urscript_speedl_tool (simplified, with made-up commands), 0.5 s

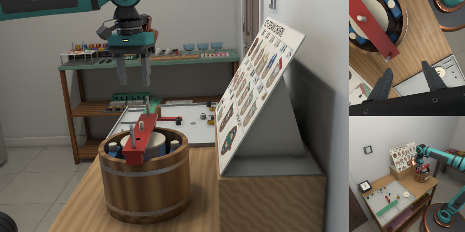R -116 217 949, 0 100 0, -91 0 43, 58. Camera 1284, -2 32 95, 100 7 0

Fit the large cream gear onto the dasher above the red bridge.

speedl(in_tool([-0.202, 0.159, 0.067, 0.00, 0.00, 0.63]), a=5)
rq_move(121)
